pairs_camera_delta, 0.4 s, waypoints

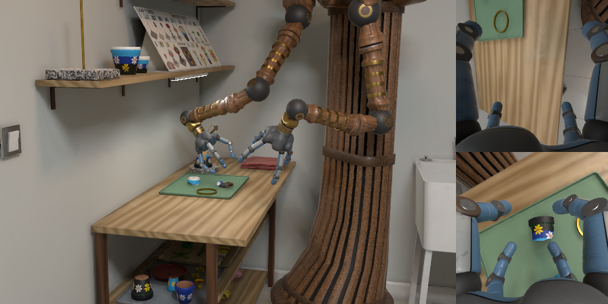R -26 54 2655, 60 78 -18, -80 60 -3, 98, tips 0 -59 179, 59 0 179, 0 59 179, -59 0 179. L 149 34 2244, -39 68 61, 87 5 50, 195, tips 0 110 179, 110 0 179, 0 -110 179, -110 0 179. Base. Camera 1459, 1 -98 -18

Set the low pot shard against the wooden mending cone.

R: position x=+12 y=+13 z=-24 rotation rx=-10.2 ry=-3.4 rz=-0.2 grip=+1 thumb thumb_x=+0 thumb_y=+0 thumb_z=+0 index index_x=+0 index_y=+0 index_z=+0 middle middle_x=+0 middle_y=+0 middle_z=+0 ring ring_x=+0 ring_y=+0 ring_z=+0 | L: position x=+0 y=+0 z=+0 | base forward=+0 left=+0 turn_left=+0.0
